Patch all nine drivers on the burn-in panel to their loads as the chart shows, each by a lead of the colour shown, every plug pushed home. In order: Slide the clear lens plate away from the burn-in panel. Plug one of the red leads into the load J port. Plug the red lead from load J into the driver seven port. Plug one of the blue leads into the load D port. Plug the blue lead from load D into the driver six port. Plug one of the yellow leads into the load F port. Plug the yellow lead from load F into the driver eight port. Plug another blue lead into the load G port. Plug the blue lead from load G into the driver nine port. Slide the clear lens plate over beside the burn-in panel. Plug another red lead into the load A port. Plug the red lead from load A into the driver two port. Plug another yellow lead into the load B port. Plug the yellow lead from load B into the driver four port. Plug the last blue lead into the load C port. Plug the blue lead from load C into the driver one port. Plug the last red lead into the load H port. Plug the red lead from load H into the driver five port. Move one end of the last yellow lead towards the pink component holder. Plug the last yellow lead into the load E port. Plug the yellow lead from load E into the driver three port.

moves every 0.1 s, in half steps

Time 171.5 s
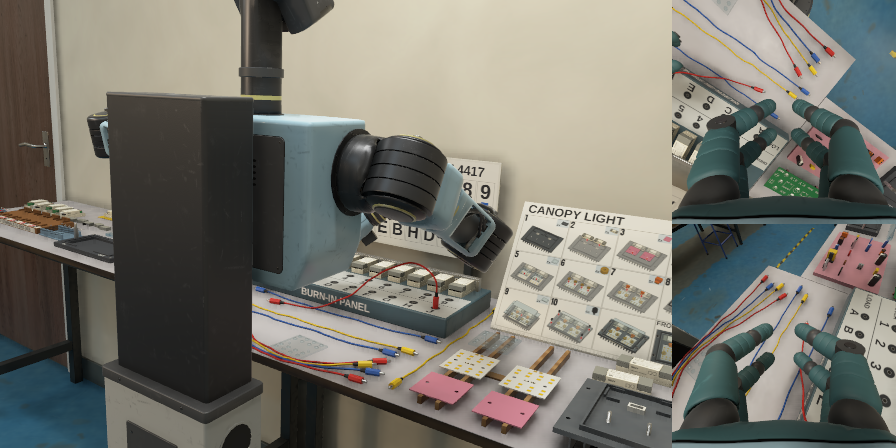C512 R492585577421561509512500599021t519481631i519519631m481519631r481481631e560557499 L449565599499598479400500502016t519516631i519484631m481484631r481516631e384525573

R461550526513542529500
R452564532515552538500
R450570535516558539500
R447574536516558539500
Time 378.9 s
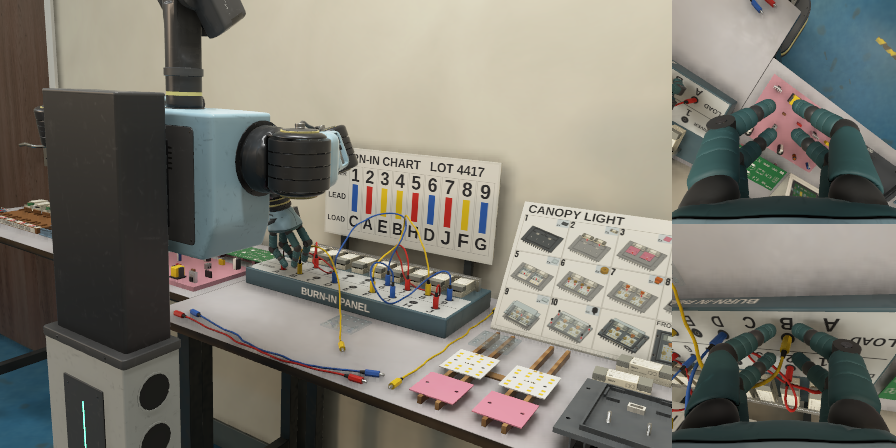C512 R477602618527596501426520564015t519485631i519516631m481517631r481483631e497528552 L409565628500598479400500502016t519516631i519484631m481484631r481516631e343523603

R500444497
R501408496
R504384491e517438493 L505498494
R512376484499502502500e524430488 L512500487497500500500
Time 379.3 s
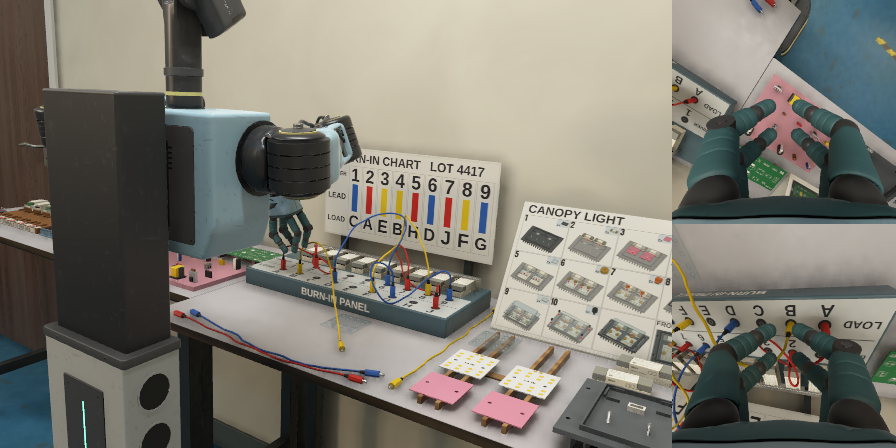C512 R477591618527596501425520564015t519484631i519516631m481517631r481484631e500522551 L409565628500598478400500502016t519516631i519484631m481484631r481516631e343523603

R529388464498506503500 L533504472493498500500t500503500i500497500m500497500r500503500
R551416433497512508500 L561512450486498499500
R577444405496516512500 L588518430481496499500
R595464383497520518500e642462420 L608522413476496500500e565482550
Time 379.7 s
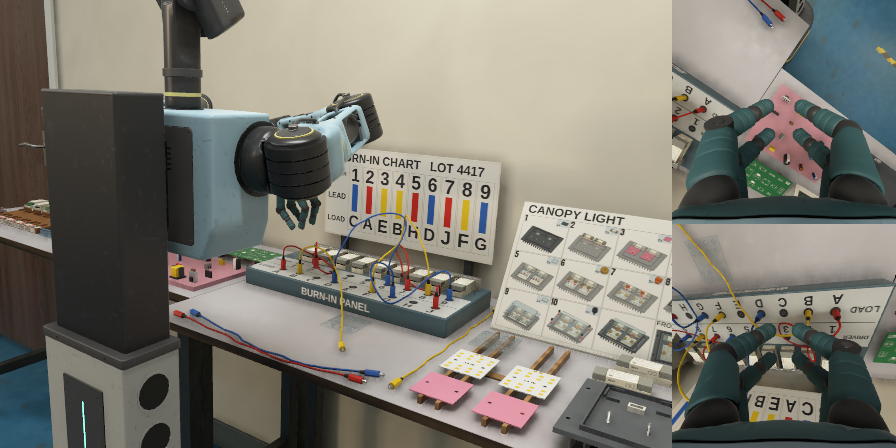C512 R483576610524597500428518567015t519484631i519516631m481517631r481484631e512512546 L416567622500596473400500501021t519519631i519481631m481482631r481519631e347522607

R604474373497522518500 L618524405474496498500e575482550
R606480367496524519500 L622524401471496499500e587484551
R604484363494524518500 L622526401470496498500e594490548
R604484363494524518500 L623526399471496496500
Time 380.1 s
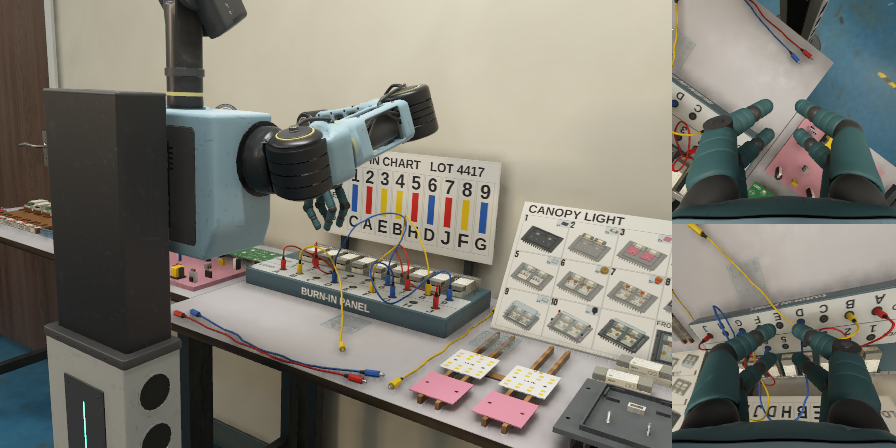C512 R499572590514599497435511575015t519484631i519516631m481517631r481484631e535508529 L436571607500591459400500499022t519519631i519481631m481481631r481519631e360519615

R606484364493524520500 L624526400471496496500
R608486366493524520500 L624526400471496496500
R609486364493524520500e567520336 L624526400471494496500
R607486363494524518500e549524333 L624526400471494496500e621524517
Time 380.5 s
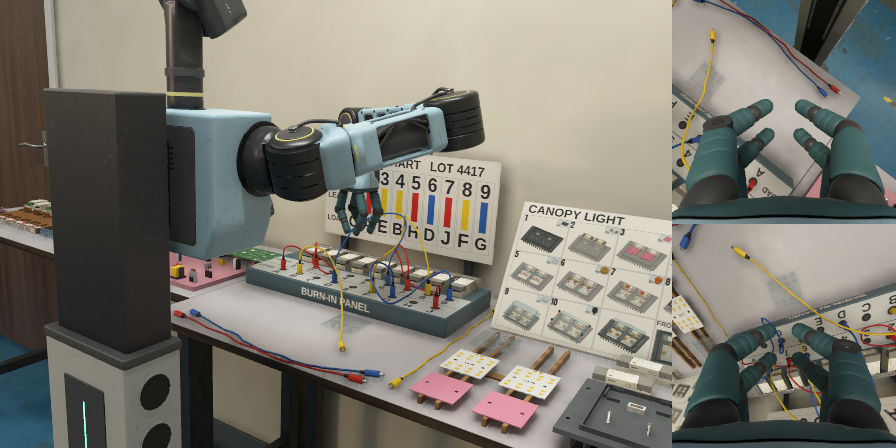C512 R516570569503600495444506583015t519484631i519516631m481517631r481484631e549510504 L455575591501584445400500497022t519519631i519481631m481481631r481519631e378521620

R606486364494524518500e532528330 L623528399471494496500e625528512
R605486366494524518500 L622528401472496497500
R606486367494524518500 L622530401472496497500
R606484367494524518500 L623528402472494497500
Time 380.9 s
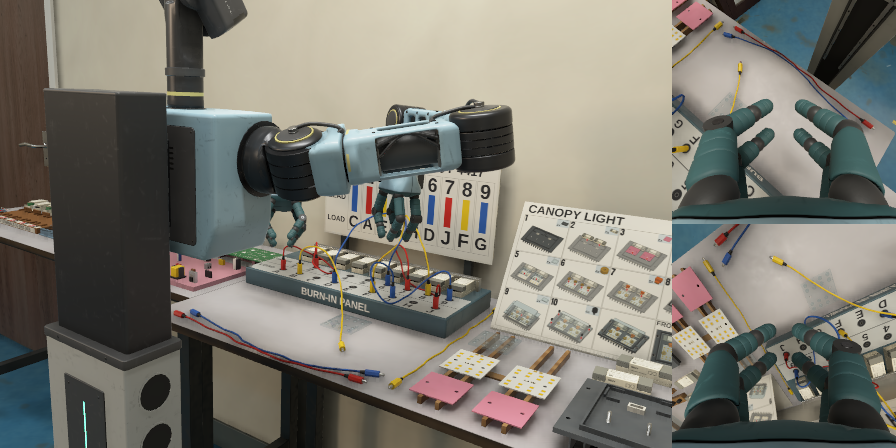C512 R533568549492599494455502589015t519484631i519516631m481517631r481484631e553515477 L475579575503574433400499496022t519519631i519481631m481481631r481519631e398526621

R600486372494522518500 L619532404468492496500e616560470
R589488384495520516500 L611538405465486494500e596566466
R570490407496514512500 L593552409461478492500
R545494439495510506500 L572570414455466487500
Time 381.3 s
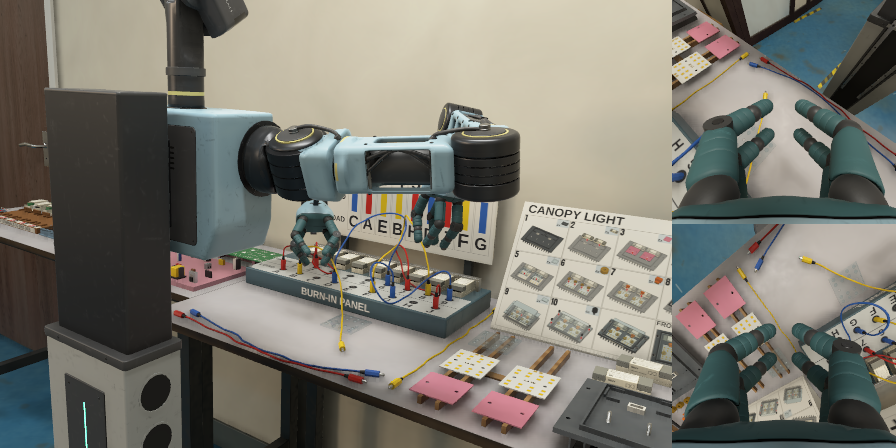C512 R548566530481598494465499594015t519484631i519516631m481517631r481484631e549521458 L493585560507561421400499490022t519519631i519481631m481481631r481519631e415536616

R522496466 L553584420450458484500
R508498486497502500500 L540594425447452484500
L531598431451456486500e465648443
L523598440459464488500e474632434
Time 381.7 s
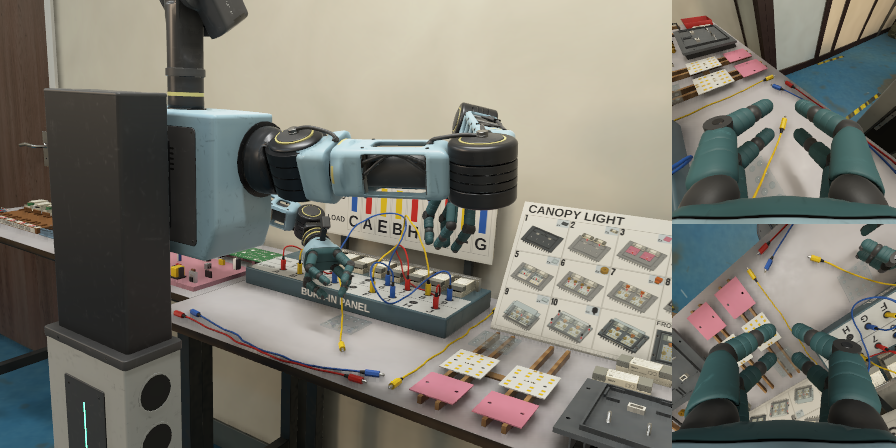C512 R551565526480598493467500594015t519484631i519516631m481517631r481484631e548523455 L501596549526539412404501472022t519519631i519481631m481481631r481519631e414556610

L517590453471476492500
L512572467483486493500
L505550479
L501528491
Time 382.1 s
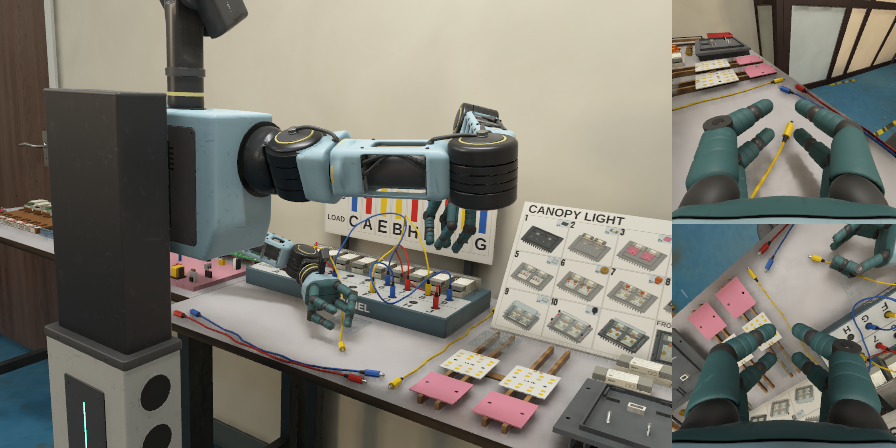C512 R551565526480598493467500594015t519484631i519516631m481517631r481484631e548523455 L505609541539524411408499460022t519519631i519481631m481481631r481519631e412570601

hold
L498504499
hold
hold
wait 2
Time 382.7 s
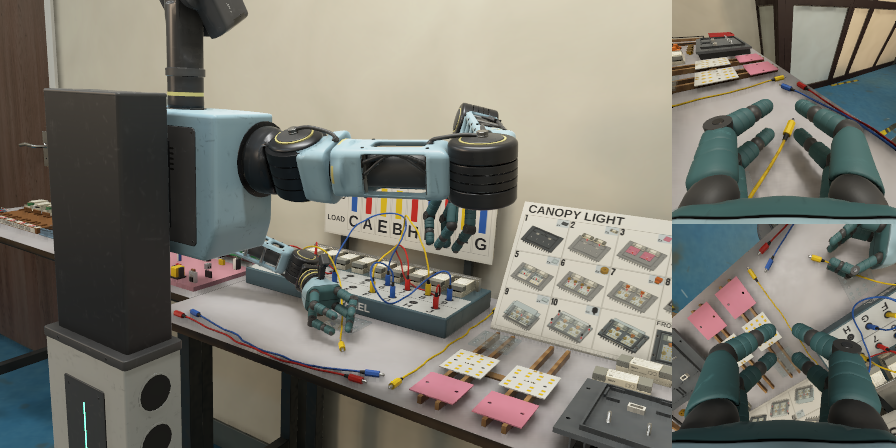C512 R551565526480598493467500594015t519484631i519516631m481517631r481484631e548523455 L505612540540523411409500459022t519519631i519481631m481481631r481519631e412571600

R494498501 L494500501
R493498503
hold
R494498501 L496498502
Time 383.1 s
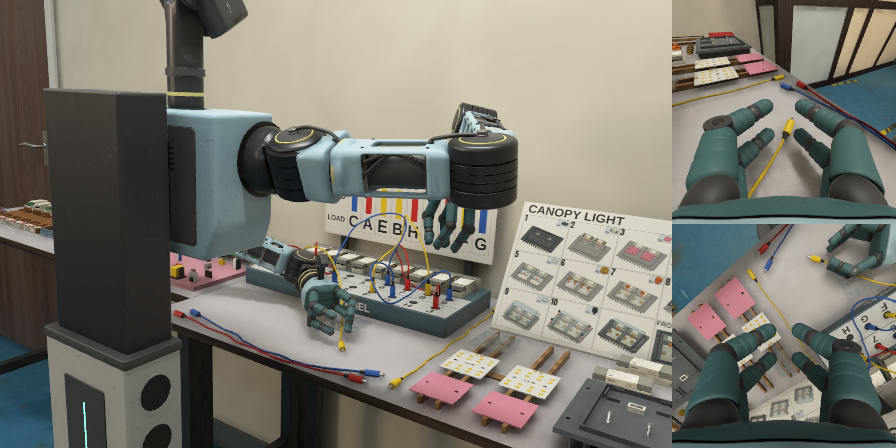C512 R551565526480598493467500594015t519484631i519516631m481517631r481484631e548523455 L505612541540523411409500459022t519519631i519481631m481481631r481519631e412571600

L497498500
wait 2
L499506494
L501516491
L505526486498500499500
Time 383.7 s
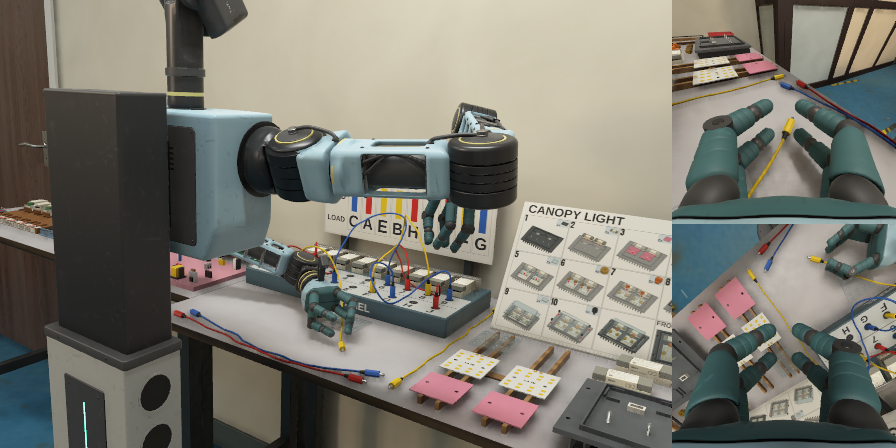C512 R551565526480598493467500594015t519484631i519516631m481517631r481484631e548523455 L505613540540523411409500459022t519519631i519481631m481481631r481519631e413571600

L505532486e511526468
L504528488e508524471
L500524493t500495500i500505500m500504500r500496500
hold
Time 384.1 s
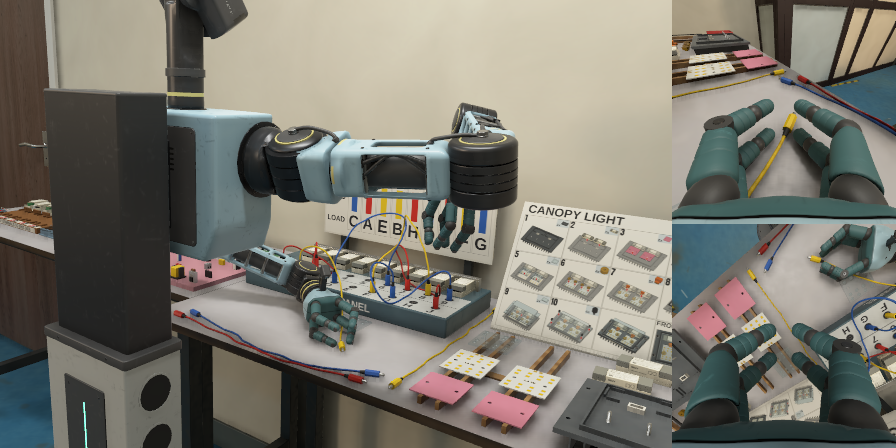C512 R551565526480598493467500594015t519484631i519516631m481517631r481484631e548523455 L506617538540522411409500459017t519517631i519483631m481482631r481518631e414575596

Lt500495500i500505500m500504500r500496500
Lt500495500i500506500m500505500r500495500
Lt500495500i500505500r500495500
Lt500495500i500506500m500506500r500494500
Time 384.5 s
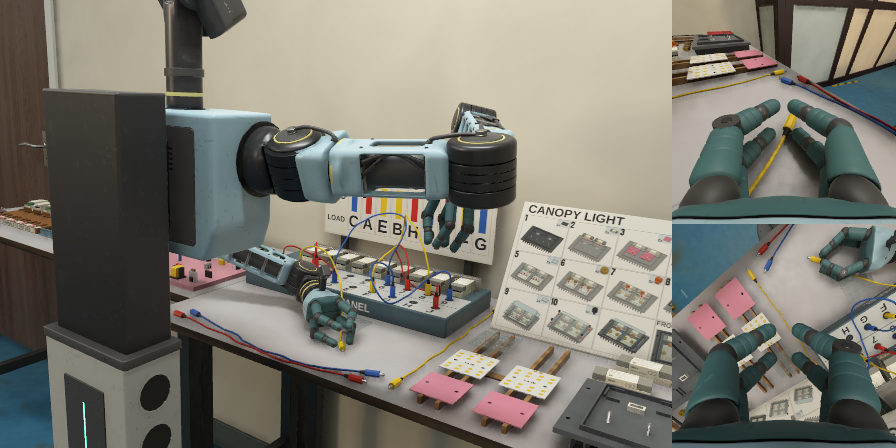C512 R550565526480598493467500594015t519484631i519516631m481517631r481484631e548523455 L506617538540521411409500459006t519511631i519488631m481483632r481517632e414575595

Lt500495500i500506500m500507499r500493499
Lt500495500i500506500m500507499r500492499
Lt500496500m500508499r500492499
Lm500508499r500492499
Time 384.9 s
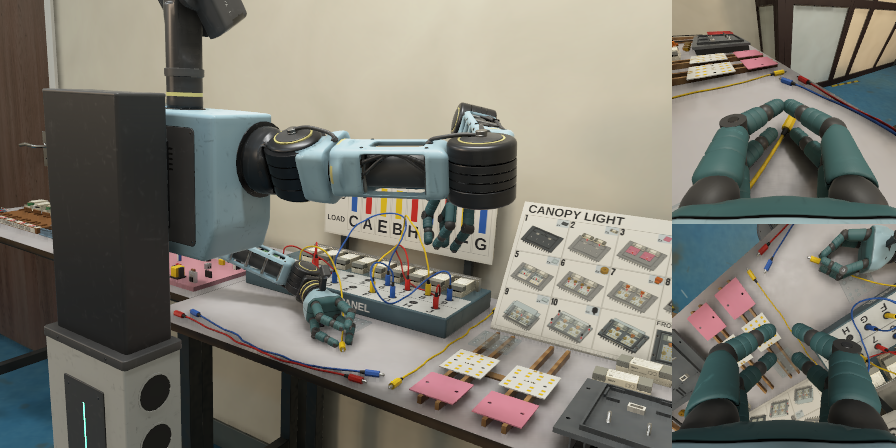C512 R550565526480598493467500594015t519484631i519516631m481517631r481484631e548523455 L506617538540521411409500459000t519506632i519493632m481486632r481514633e414575595

Lt500494499i500507499m500508499r500492499
L498498499m500509499r500491499
L498486496m500509498r500491498
L498476496m500509498r500490498
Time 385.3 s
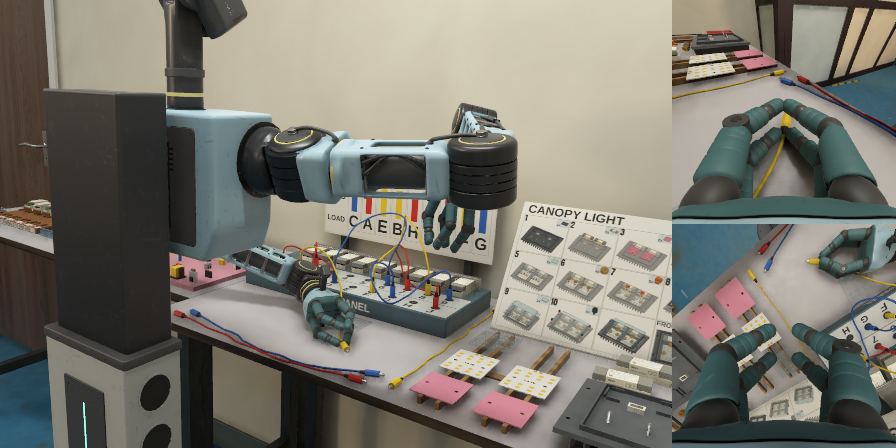C512 R551565526480598493467500594015t519484631i519516631m481517631r481484631e548523455 L506617538540522411409500459000t519505633i519493633m481491632r481510633e414575596

L500468497t500494497i500510496m500507497r500492497
L498474496t500486493i500521489m500519491r500481490
Lt500478487i500533478m500531481r500469480
Lt500473482i500540469m500538472r500462472
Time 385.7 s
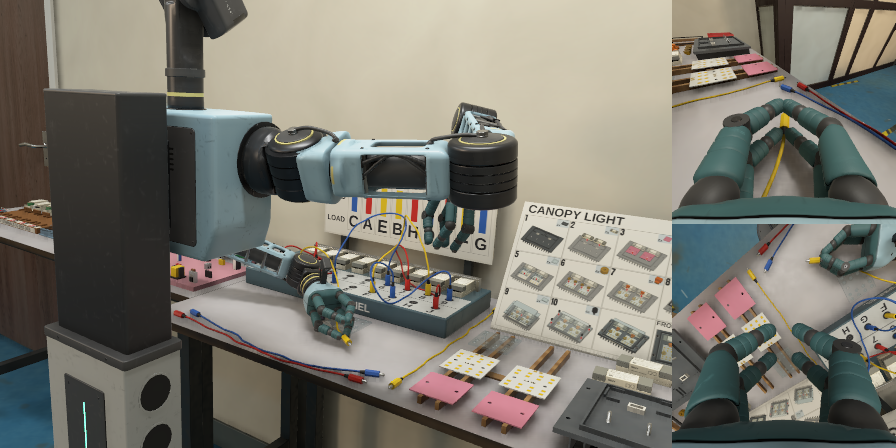C512 R551565526480598493467500594015t519484631i519516631m481517631r481484631e548523455 L506613538540522411409500459000t519504632i519494633m481492632r481508632e413574597

hold
hold
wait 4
L498496503502500501500
L498480516508506503500
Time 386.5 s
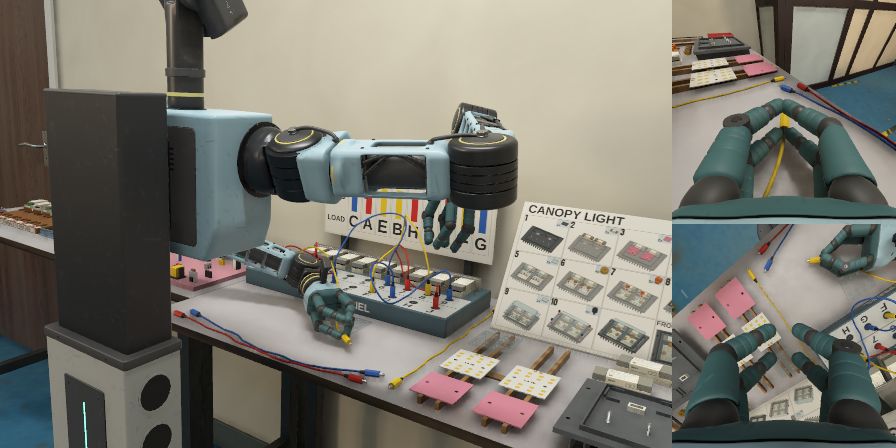C512 R551565526480598493467500594015t519484631i519516631m481517631r481484631e548523455 L506613538540522411409500459000t519503631i519494633m481492632r481508632e413574597

L497460535515514503500
L497428562528524506500
L497400586539534508500e543388561
L496382601548540512500e555364557
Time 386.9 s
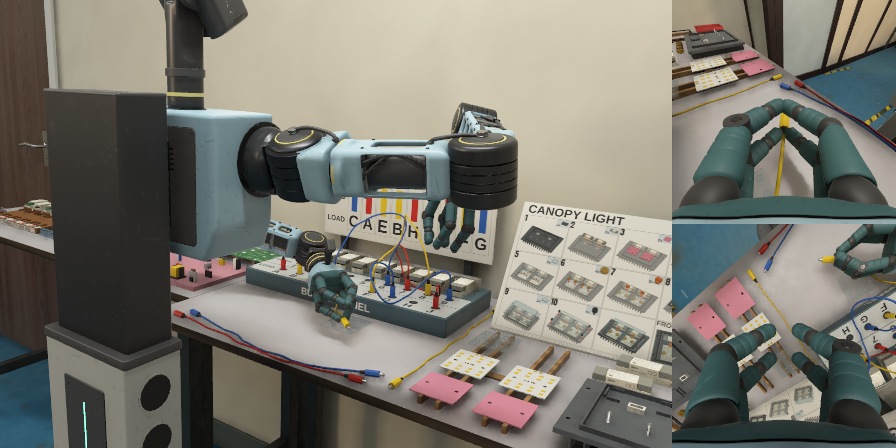C512 R551565526480598493467500594015t519484631i519516631m481517631r481484631e548523455 L506604546530534411405502468000t519503631i519494633m481492632r481508632e416564604

L496378611552542513500e563356543
L498390612559538513500
L501408614566532511500
L504432614576522508500
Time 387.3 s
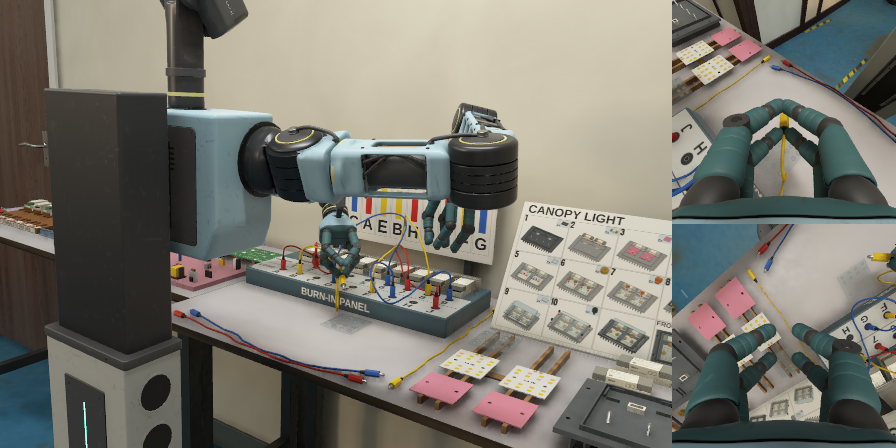C512 R551565526480598493467500594015t519484631i519516631m481517631r481484631e548523455 L506589561511557419401502487000t519503631i519494633m481492632r481508632e424542610

L508452615580516506500
L511466614584512504500
L513472615585510502500e531404481
L511474617586510501500
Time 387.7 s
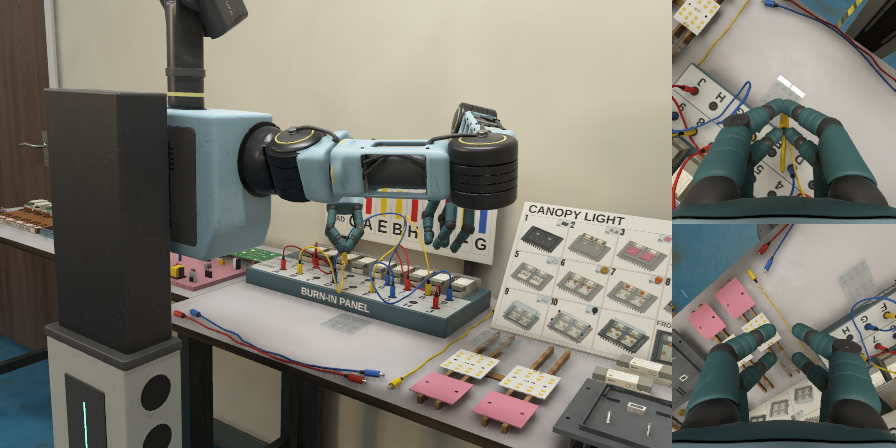C512 R551565526480598493467500594015t519484631i519516631m481517631r481484631e548523455 L507582580503586449400502497000t519503631i519494633m481492632r481508632e429527609

L511476617586510501500
L510480619584510500500
L513486615582508500500
L513508601569508501500
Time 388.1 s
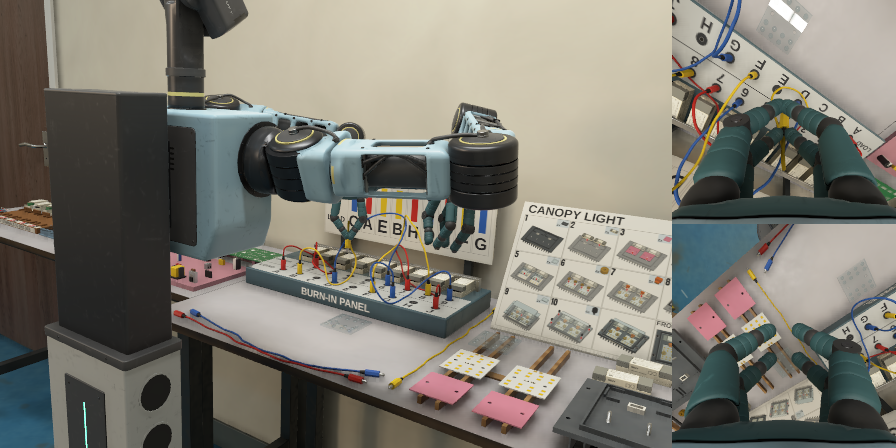C512 R551565526480598493467500594015t519484631i519516631m481517631r481484631e548523455 L510579602501600497400501504000t519503631i519494633m481492632r481508632e432516606

L514528582552506500500
L512544555533504499500
L507546535
L503536517
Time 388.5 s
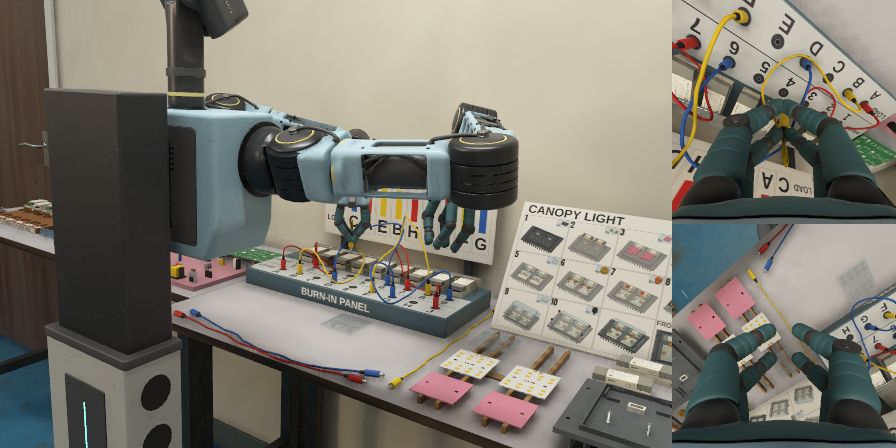C512 R551565526480598493467500594015t519484631i519516631m481517631r481484631e548523455 L512585613501598519400500507000t519503631i519494633m481492632r481508632e436517604

hold
hold
hold
hold
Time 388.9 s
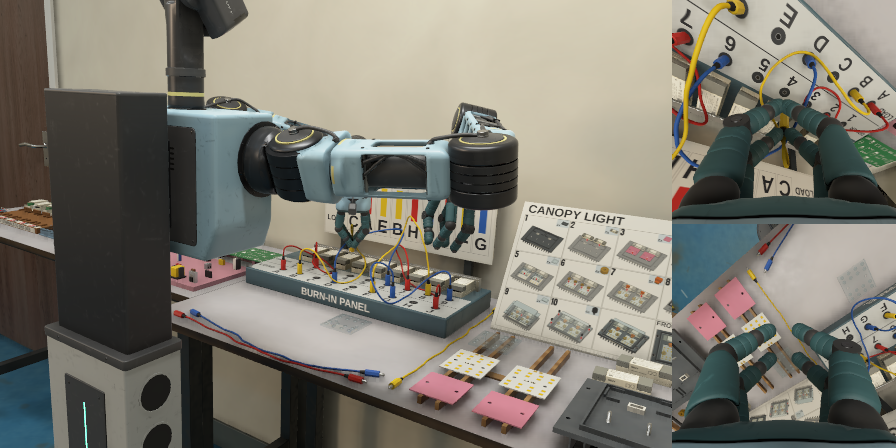C512 R551565526480598493467500594015t519484631i519516631m481517631r481484631e548523455 L512587614502598521400500507000t519503631i519494633m481492632r481508632e436518603

hold
hold
hold
L497498500
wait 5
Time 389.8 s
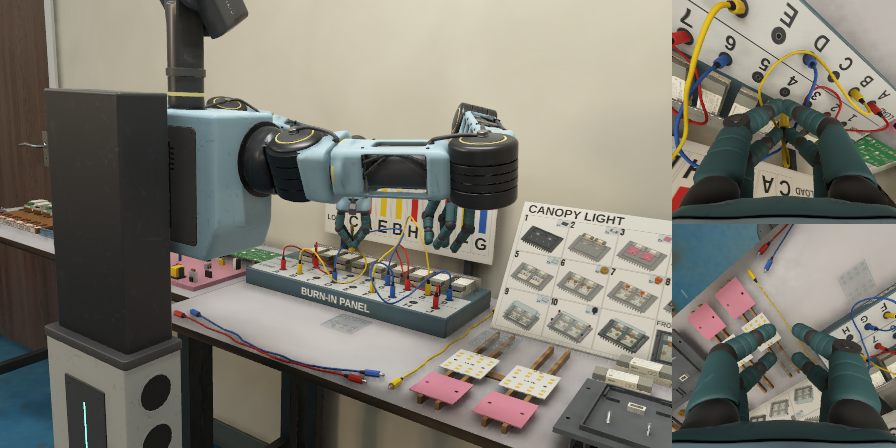C512 R551565526480598493467500594015t519484631i519516631m481517631r481484631e548523455 L512587614502598521400500507000t519503631i519494633m481492632r481508632e436518603

hold
hold
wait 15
L497500490e505492494
L496500482e504492495
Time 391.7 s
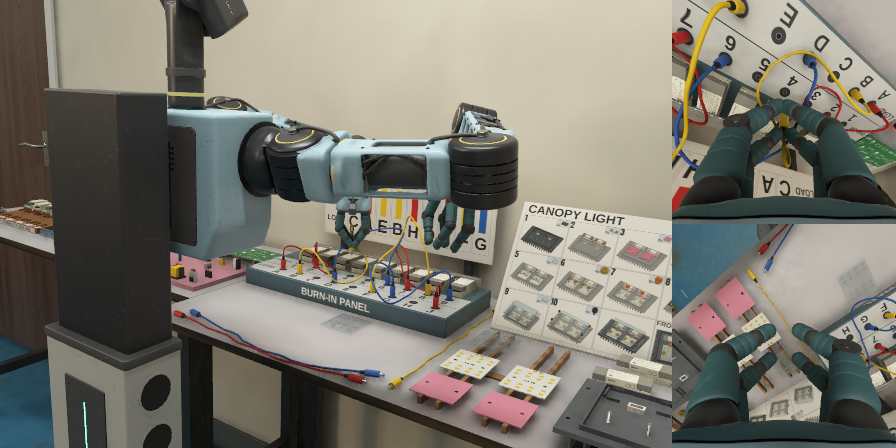C512 R551565526480598493467500594015t519484631i519516631m481517631r481484631e548523455 L512587614502598521400500507000t519503631i519494633m481492632r481508632e436518603

L493502465
L492504457498500499500
L493514463
L495528476
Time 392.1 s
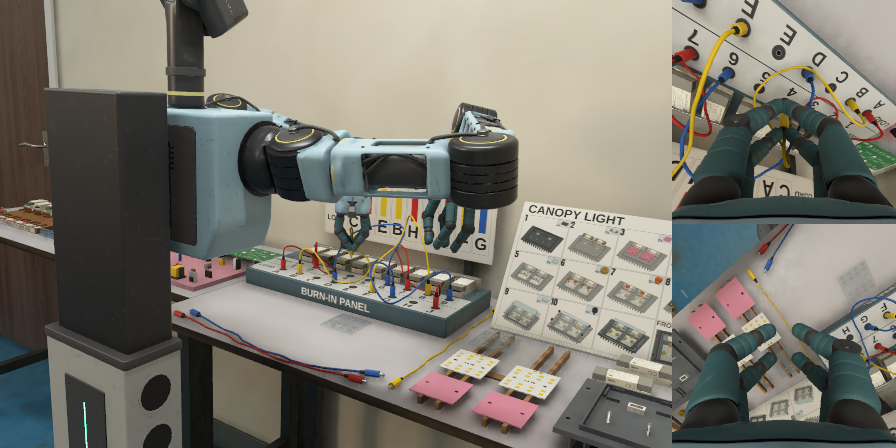C512 R551565526480598493467500594015t519484631i519516631m481517631r481484631e548522455 L512588609502598521400500507000t519503631i519494633m481492632r481508632e436517603

L496542499
L497552518
L497548528498500499500
L498540530
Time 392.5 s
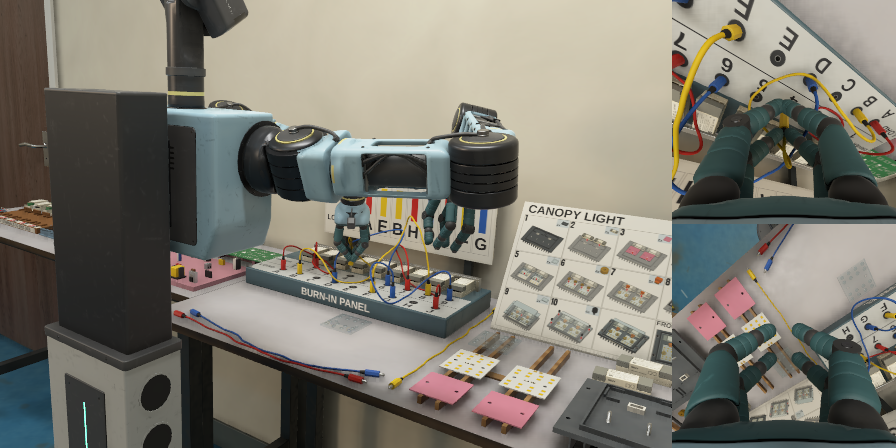C512 R551565526480598493467500594015t519484631i519516631m481517631r481484631e548522455 L512596610502598520400501507000t519503631i519494633m481492632r481508632e437521603

L498528526
L499520522
L498514516
L497510510
